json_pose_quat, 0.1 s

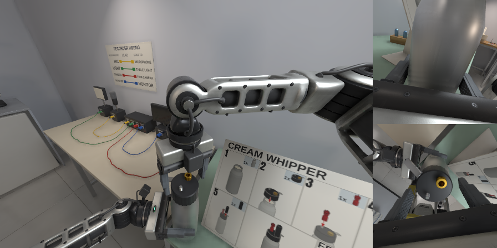R 334 -33 232, 0 0 -100, 35 -94 0, 87. L 331 -48 80, -15 -99 1, -99 15 0, 78. Base. Camera 131 -11 499, 88 -11 -47, -12 -99 0
{"right": {"position": [0.334, -0.033, 0.232], "rotation": [0.002, -0.984, -0.176, -0.001], "gripper": 0.087}, "left": {"position": [0.331, -0.048, 0.080], "rotation": [0.538, 0.458, -0.534, 0.464], "gripper": 0.078}, "base": [0.000, 0.000, 0.000]}

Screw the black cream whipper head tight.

{"right": {"position": [0.334, -0.032, 0.232], "rotation": [-0.002, -0.935, -0.355, 0.001]}, "left": {"rotation": [0.538, 0.459, -0.534, 0.463], "gripper": 0.068}}
